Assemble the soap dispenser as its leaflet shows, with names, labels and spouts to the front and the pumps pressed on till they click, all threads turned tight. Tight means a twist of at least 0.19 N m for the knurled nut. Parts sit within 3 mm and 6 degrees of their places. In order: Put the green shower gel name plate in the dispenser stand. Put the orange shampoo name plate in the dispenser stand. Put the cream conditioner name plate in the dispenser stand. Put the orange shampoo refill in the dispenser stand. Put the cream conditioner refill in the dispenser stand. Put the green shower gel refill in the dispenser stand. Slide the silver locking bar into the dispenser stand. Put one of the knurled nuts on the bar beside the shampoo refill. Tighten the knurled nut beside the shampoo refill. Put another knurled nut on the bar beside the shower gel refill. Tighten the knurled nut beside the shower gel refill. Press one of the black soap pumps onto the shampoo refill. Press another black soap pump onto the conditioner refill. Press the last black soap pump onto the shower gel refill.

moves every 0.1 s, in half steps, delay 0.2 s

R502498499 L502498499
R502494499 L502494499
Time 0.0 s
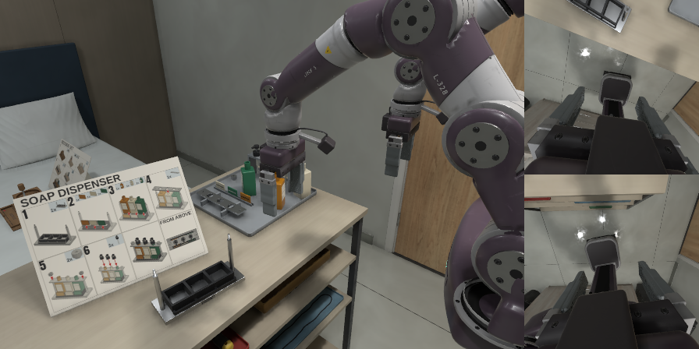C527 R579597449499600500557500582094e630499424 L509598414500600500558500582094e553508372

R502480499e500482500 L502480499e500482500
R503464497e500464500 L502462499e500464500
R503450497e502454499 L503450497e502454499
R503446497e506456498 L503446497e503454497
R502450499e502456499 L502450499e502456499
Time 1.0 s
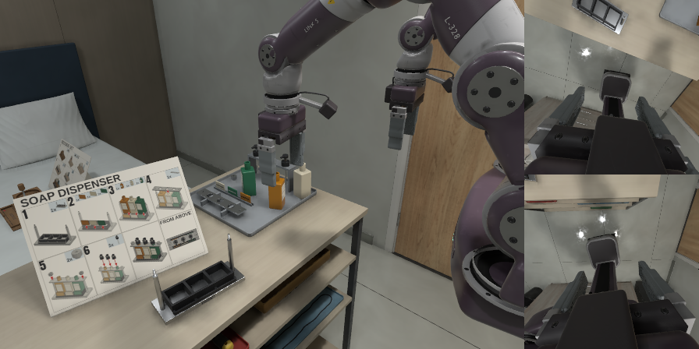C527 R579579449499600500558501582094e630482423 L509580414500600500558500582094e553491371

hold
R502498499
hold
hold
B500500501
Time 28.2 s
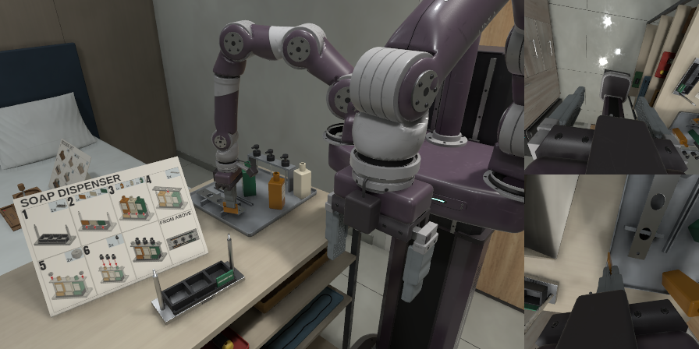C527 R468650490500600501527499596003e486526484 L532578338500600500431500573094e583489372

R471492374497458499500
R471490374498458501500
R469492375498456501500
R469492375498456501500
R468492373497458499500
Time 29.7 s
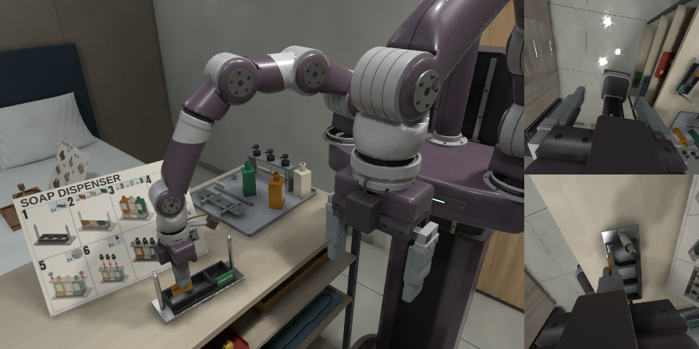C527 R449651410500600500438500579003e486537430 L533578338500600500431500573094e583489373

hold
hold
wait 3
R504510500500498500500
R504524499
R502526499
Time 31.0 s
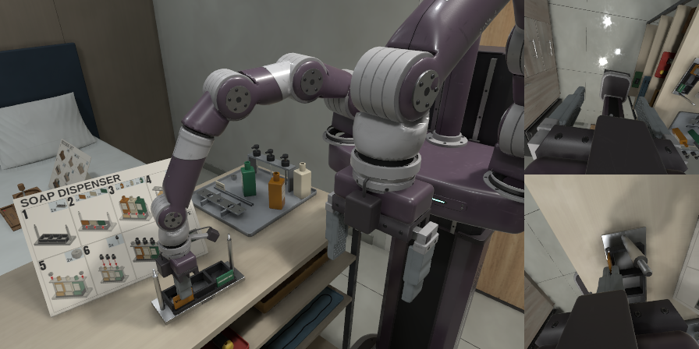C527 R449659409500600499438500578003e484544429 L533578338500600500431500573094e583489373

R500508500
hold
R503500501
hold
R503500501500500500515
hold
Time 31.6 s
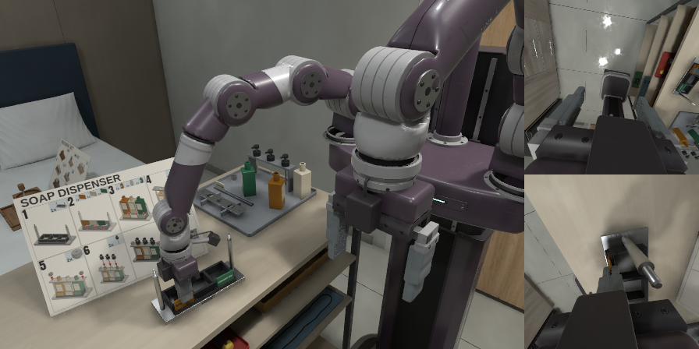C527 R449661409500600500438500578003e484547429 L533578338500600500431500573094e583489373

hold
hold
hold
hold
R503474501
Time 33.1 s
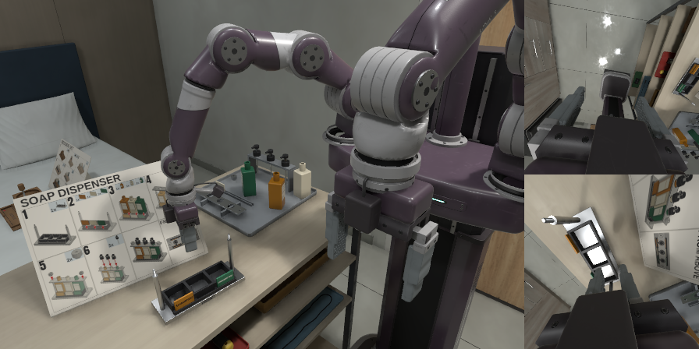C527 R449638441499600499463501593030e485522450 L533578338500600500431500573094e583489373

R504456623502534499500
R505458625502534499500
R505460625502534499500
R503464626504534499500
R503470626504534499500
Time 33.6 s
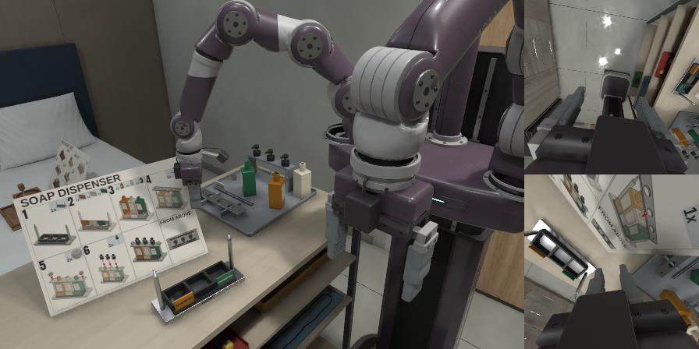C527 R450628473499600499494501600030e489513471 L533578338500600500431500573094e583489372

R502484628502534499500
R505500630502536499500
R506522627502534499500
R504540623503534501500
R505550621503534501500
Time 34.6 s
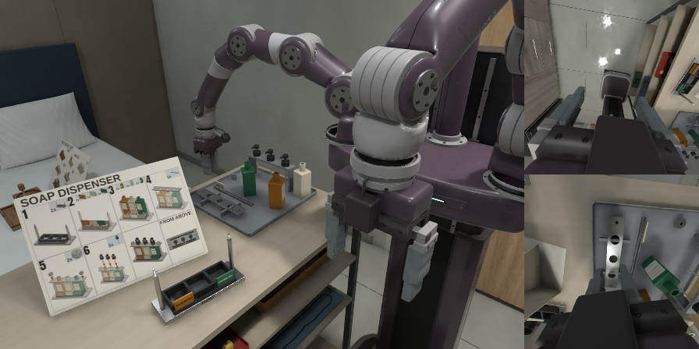C527 R450639538500600499553501585030e492534509 L533578338500600500431500573094e583489372

R505550588503524501500
R505550565503518501500
R502546536503510501500
R502538516503506501500
R501522504
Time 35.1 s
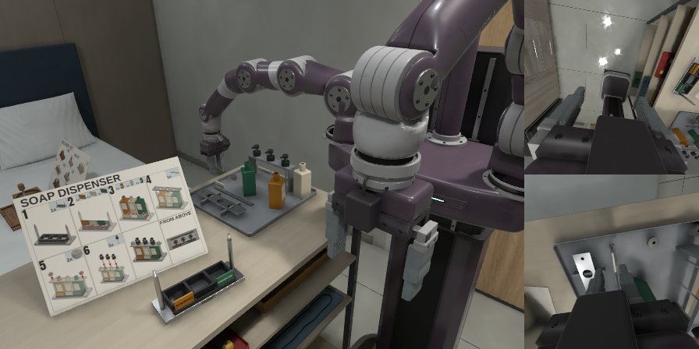C527 R451652558500600499568501573030e495558519 L533578338500600500431500573094e583489372

hold
hold
hold
hold
hold
hold
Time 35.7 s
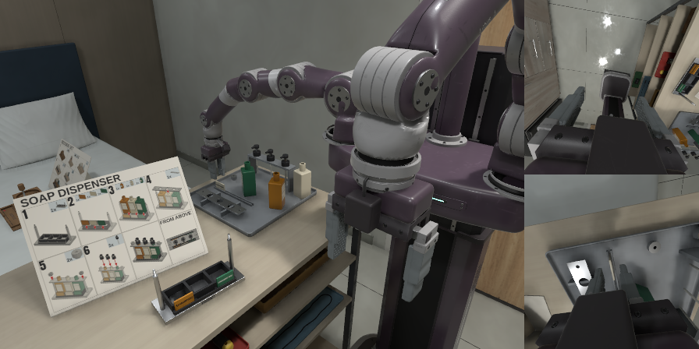C527 R451656559500600500569500572030e495561519 L533578338500600500431500573094e583489372

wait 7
R503518497
R503538497
R503538497
R502526499
R502512499
R504502499
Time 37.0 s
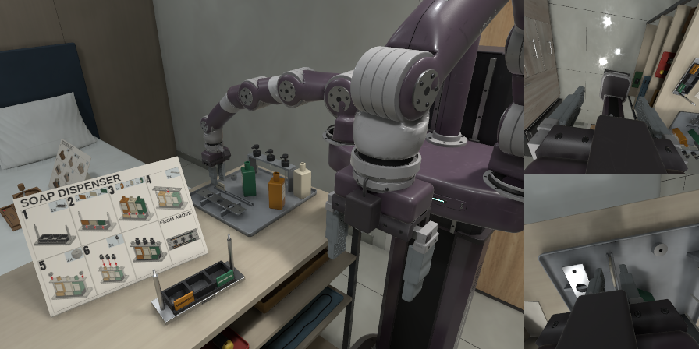C527 R451662558500600500569500572030e495570518 L533578338500600500431500573094e583489372

hold
R504498499501500502470
hold
R502496499500500500500
hold
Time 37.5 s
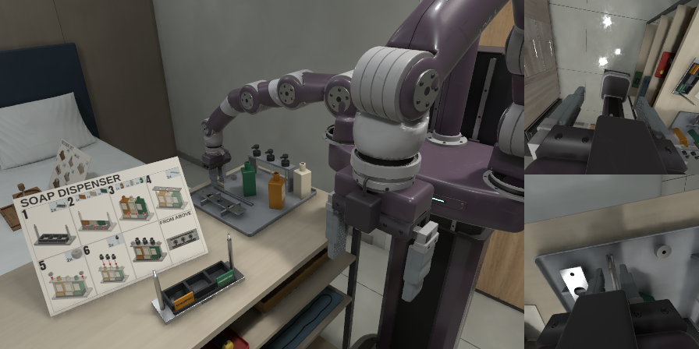C527 R451664558499600500569501572005e495569518 L533578338500600500431500573094e583489372

hold
hold
R502478499
R501458497
R504444488500496500500
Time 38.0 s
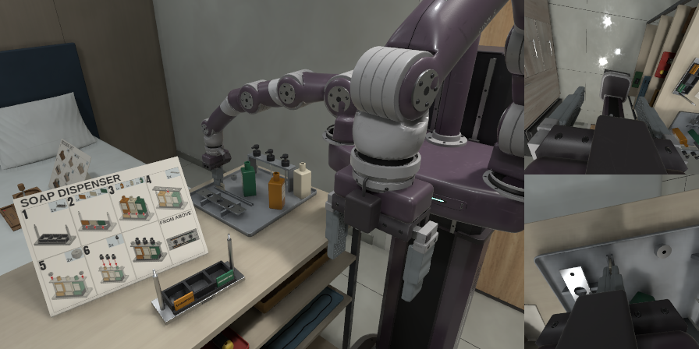C527 R451662558499600500569500572003e495568519 L533578338500600500431500573094e583489372

R505442470500490500500
R506448439499482498500
R506458409497474499500
R506464386497468499500
R508464374499464498500
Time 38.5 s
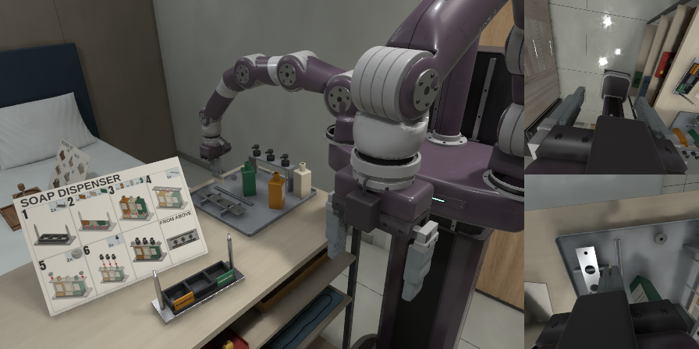C527 R451650547499600501559500580003e492545514 L533578338500600500431500573094e583489372

R508466370499462498500
R508466370497462499500
R509466371497462499500
R508466376497464499500
R507470389497468499500e489456435 Le500502500
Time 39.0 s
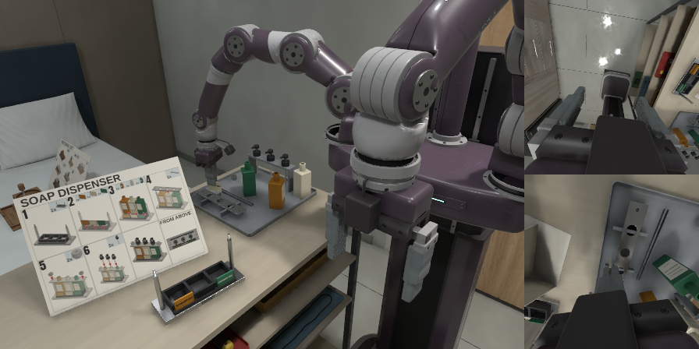C527 R452642517499600501533499594003e489529500 L533578338500600500431500573094e583489372

R506476409497474499500
R506484435497480499500
R504490455499486498500
R504494466500490500500
R505498464498490501500
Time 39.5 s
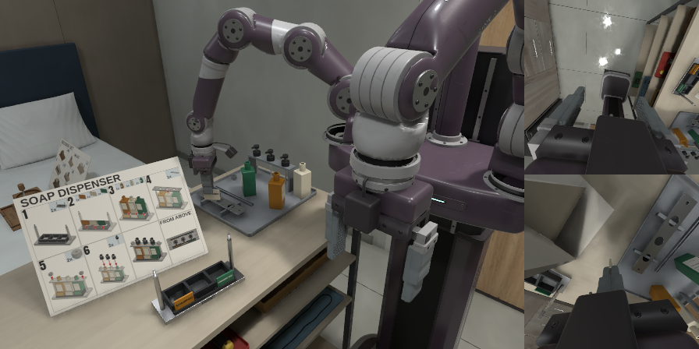C527 R454636493499600500509500600003e488519484 L532578338500600500431500573094e583489373

R508502439498484501500
R509506410500476500500
R508510385500468500500
R507512372497464499500
R510516369497462499500
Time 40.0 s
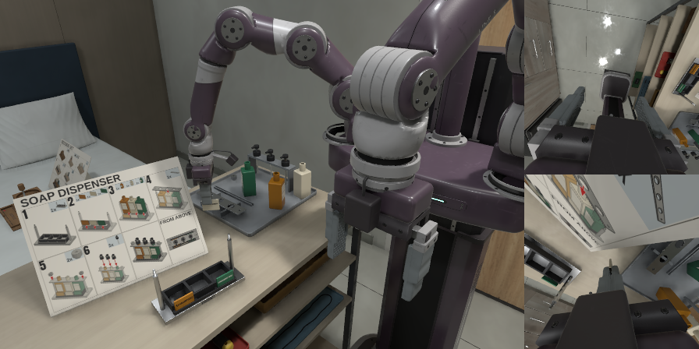C527 R455637473499600501490499600003e486518470 L533578338500600500431500573094e583489372

R508518370498462501500
R506518370498462501500
R506516370496462501500
R508516374496462501500
R507518383498466501500
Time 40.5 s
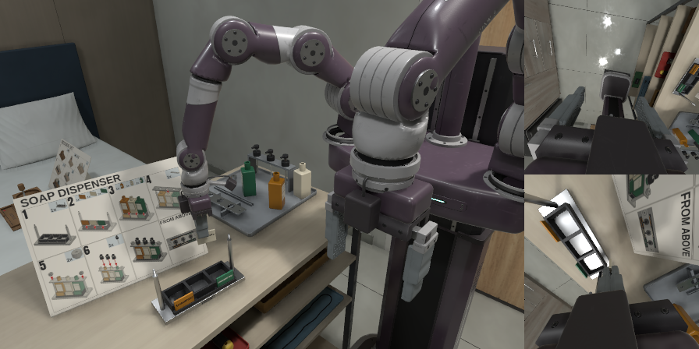C527 R456642438500600501457499590003e486523447 L532578338500600500431500573094e583489373

R506524407498472501500
R505528433498480501500
R504532462497488499500
R502534484
R501522497
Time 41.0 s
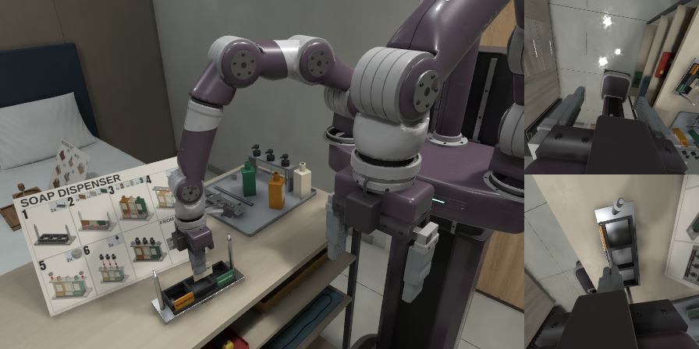C527 R457649416500600500438500578003e487531432 L533578338500600500431500573094e583489373

hold
hold
hold
hold
hold
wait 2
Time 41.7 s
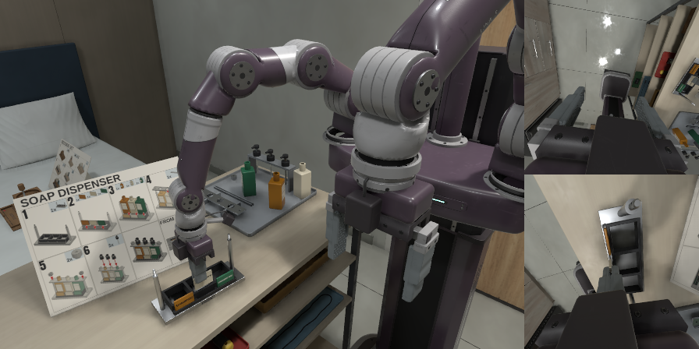C527 R457652416500600499438501578003e487534432 L533578338500600500431500573094e583489373

hold
R503498501
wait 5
R503512501
R505526502
R503528503
R501522504
R501516504
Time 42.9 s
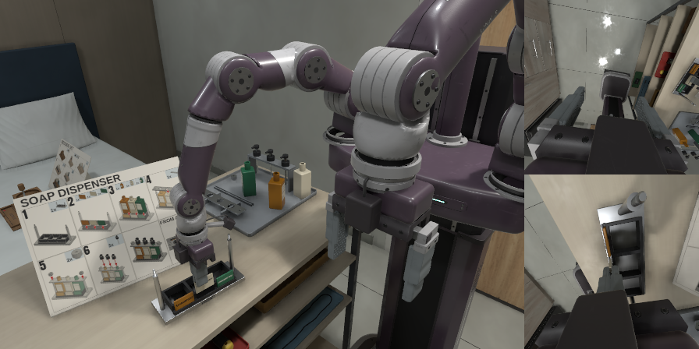C527 R457657416500600499438501578003e486538431 L533578338500600500431500573094e583489373

R503514501
R500514500501500502500
R502514499
hold
hold
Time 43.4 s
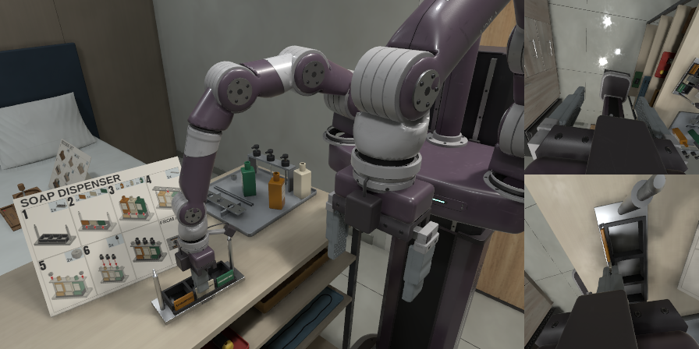C527 R457661416500600500438500578003e485542431 L533578338500600500431500573094e583489373

R501500502
hold
R503500501500500500515
hold
hold
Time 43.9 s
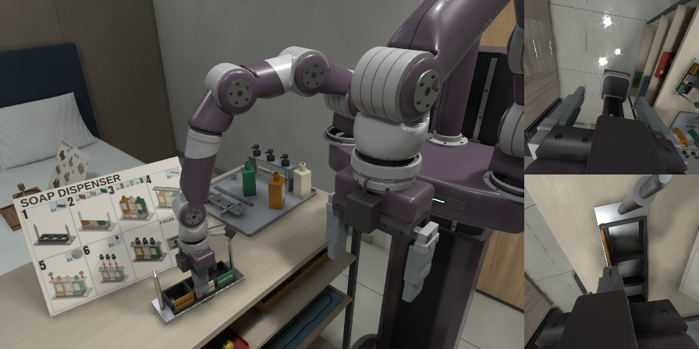C527 R457661417500600499438500578004e485542431 L533578338500600500431500573094e583489373

R500498500
hold
hold
hold
R503472501
R503446503500500500540
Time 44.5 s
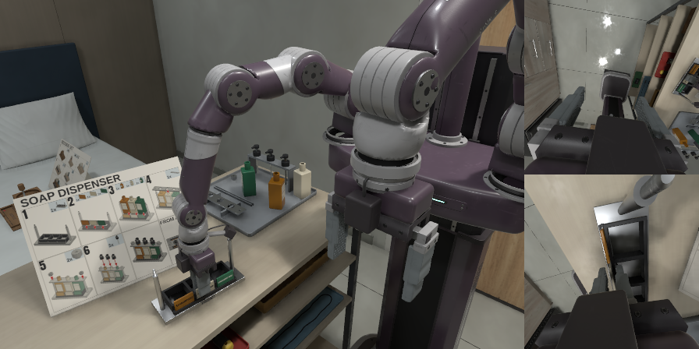C527 R457662417500600500438500578018e485542431 L533578338500600500431500573094e583489373

R509426516500498500540
R518420534500494500533
R531418561500490500500
R543422584500488500500
R549430601501486497500
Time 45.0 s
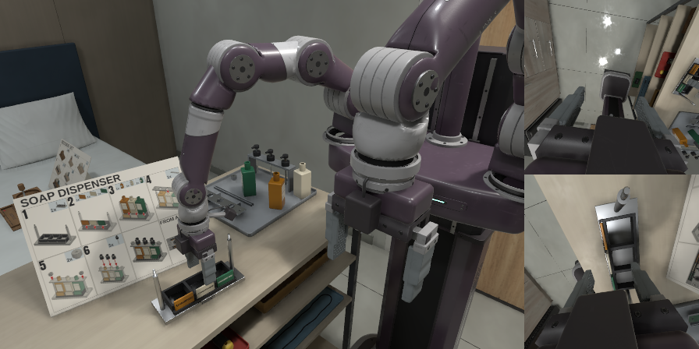C527 R459646421499600499436500576068e489524437 L533578338500600500431500573094e583489373

R555442609501484497500
R558464617502482499500
R559482621502482499500
R560490622501480497500
R560492622501480497500
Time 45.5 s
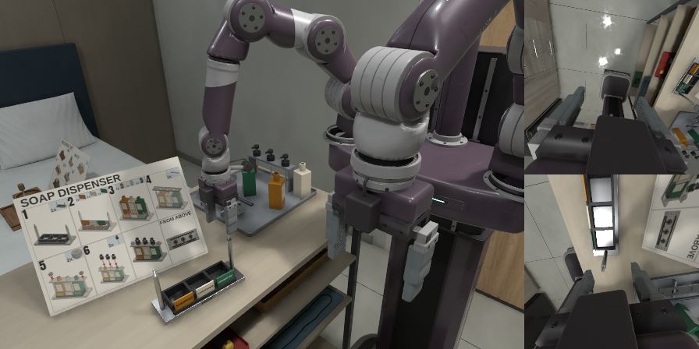C527 R472632449498600499425500566068e495508457 L533578338500600500431500573094e583489373

R561494624504482499500
R561494624504482499500
R561494624502482499500
R561494624502482499500
R560494622503482501500
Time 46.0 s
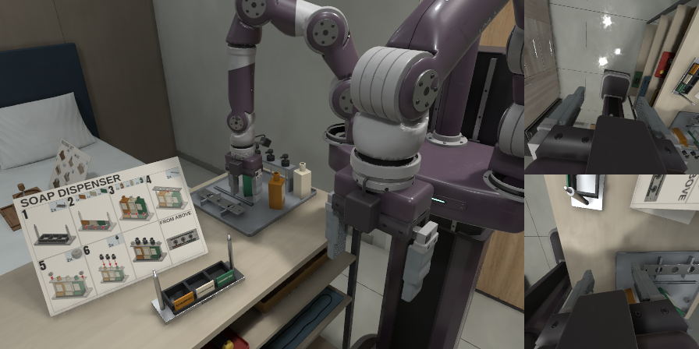C527 R485631478499600499416500554068e500505476 L533578338500600500431500573094e583489372

R560494622500482500500e559500586
R557492619500482500500 Le501498502
R555494609502484499500
R546506587504486499500
R534518564504490499500
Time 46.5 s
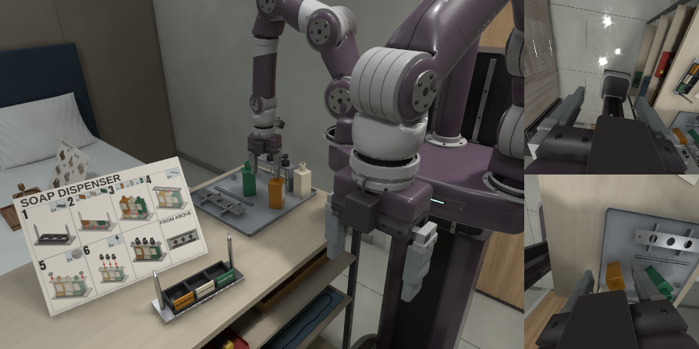C527 R501629514499600499408499538068e516505504 L533578338500600500431500573094e583489372

R519526537
R510532515502498499500
R506522504
hold
hold
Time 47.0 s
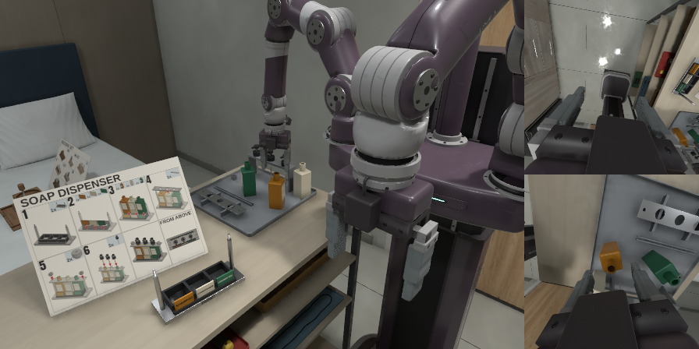C527 R506635526499600500405500532068e518511512 L533578338500600500431500573094e583489372

hold
hold
hold
R501500497
hold
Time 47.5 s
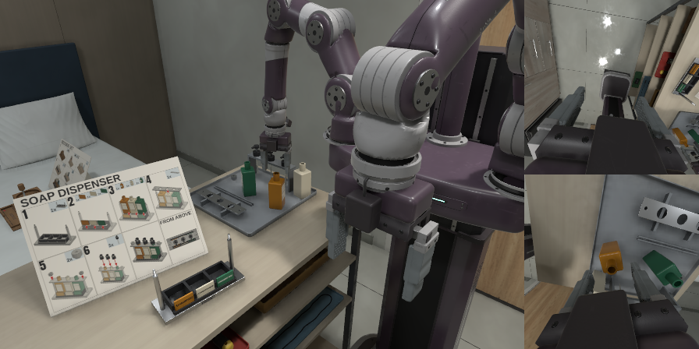C527 R507635526499600500405499532068e518511512 L533578338500600500431500573094e583489372

hold
hold
hold
R500498500
hold
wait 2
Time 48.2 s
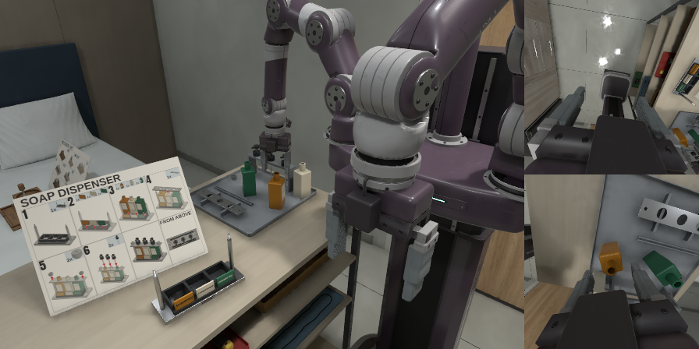C527 R506635525499600500405499532068e517511512 L533578338500600500431500573094e583489372

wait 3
R504522499
R504544499
R504556499
R504552499502498499500
R504540499e494540507
R502526499e499528498 Le500498500
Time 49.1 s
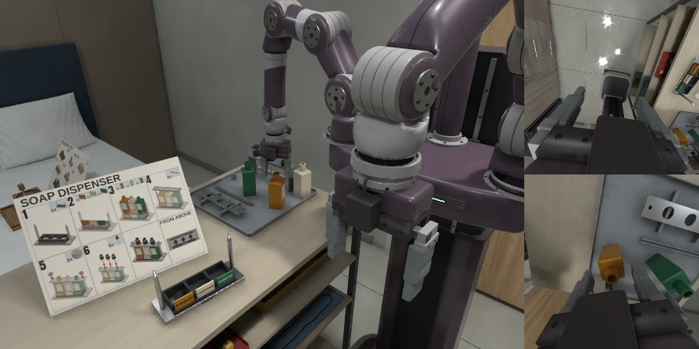C527 R507645525500600500405500532068e514520516 L533578338500600500431500573094e583489372

hold
hold
R504500499500500500500
R502500499500500500460
R502498499500500500460
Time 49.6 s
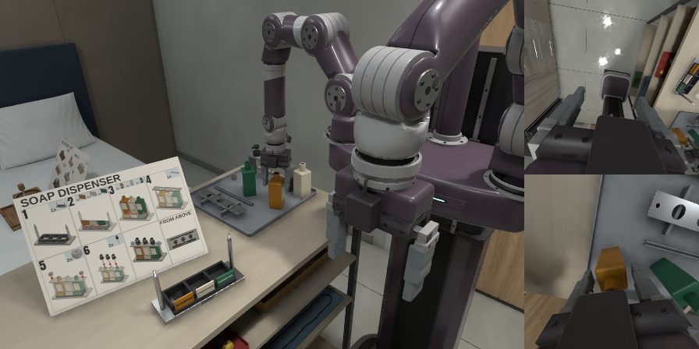C527 R507650525500600501405500532068e514524516 L533578338500600500431500573094e583489372

R502498499500500500460
R502498499500500500490
R502498499500500500490
R502498499500500500490
hold
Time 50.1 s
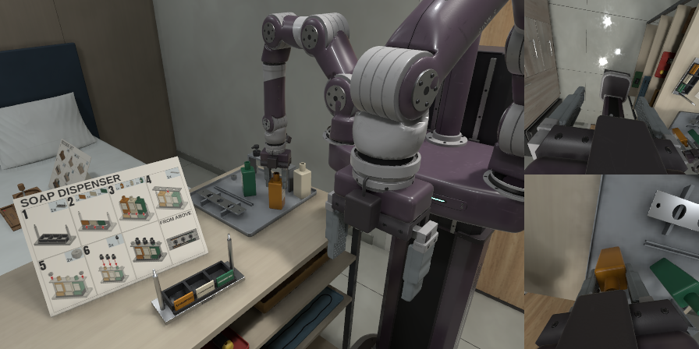C527 R507650525500600500405500532048e514524516 L533578338500600500431500573094e583489372

hold
hold
hold
R502478499
R501460497
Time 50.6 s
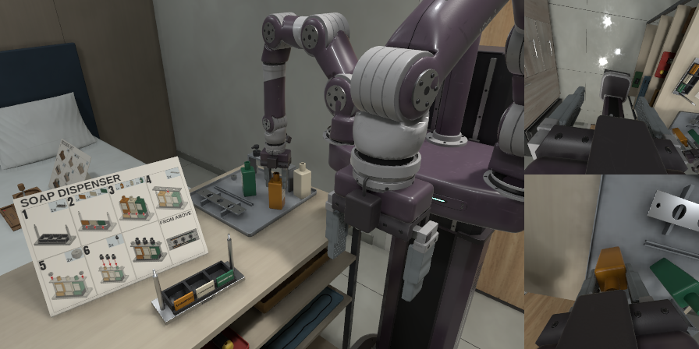C527 R507650525500600500405500532048e514524516 L533578338500600500431500573094e583489372

R496448491500502500500
R488446477500504500500
R474458450500508500500
R457474427500510500500
R445486406498514501500
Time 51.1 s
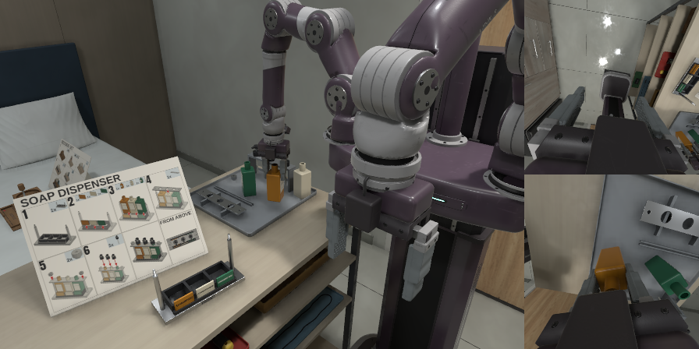C527 R504639520500600501406500535048e514514508 L533578338500600500431500573094e583489372

R440488393498516501500
R437488387498516501500
R435488388500516500500
R435488388500516500500
R436486390498518501500
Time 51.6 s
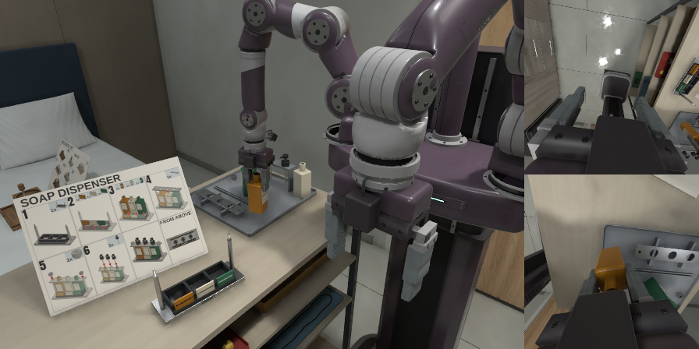C527 R488636493500600501412500547048e500511487 L532578338500600499431500573094e583489372

R435488388498518501500
R435488388498516501500
R435488388499516503500
R435488386499516503500
R435488386498516501500
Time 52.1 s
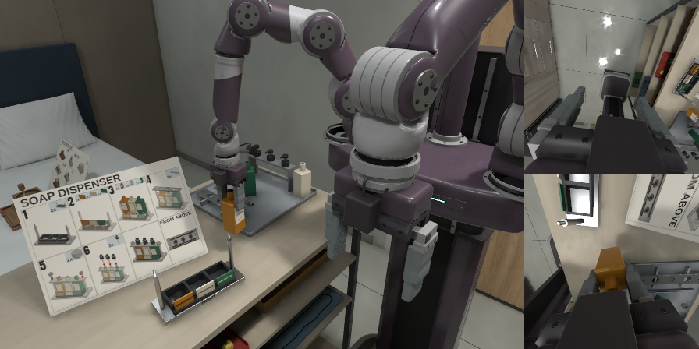C527 R470633463500600501420500560048e494511464 L532578338500600500431500573094e583489372

R435486386496518501500
R435486388497518503500
R435488388499516503500
R438490394498516501500
R444492404498514501500
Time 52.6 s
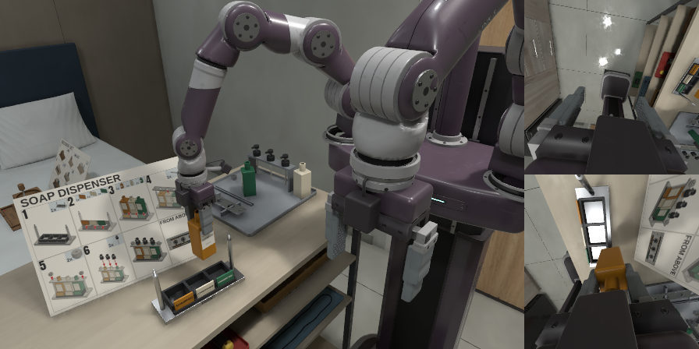C527 R455631436500600500430500571048e491514449 L532578338500600500431500573094e583489373

R457500425497512503500
R469512445497508503500
R484524470498504501500
R494528485
R500520496
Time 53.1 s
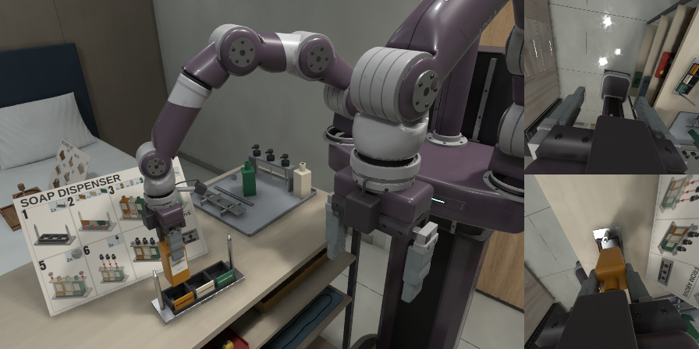C527 R443632416500600500437500578048e488524437 L533578338500600500431500573094e583489373

hold
hold
hold
hold
hold
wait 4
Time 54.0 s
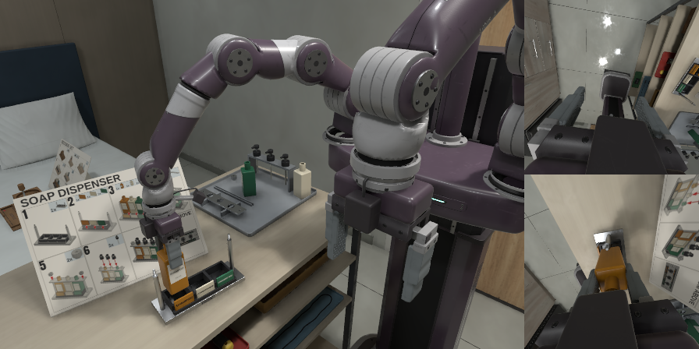C527 R442636415500600499437501578048e486528435 L533578338500600500431500573094e583489373

hold
R504508500500502500500
R504520500
R503522501
R503518501
R503516501
R504516500
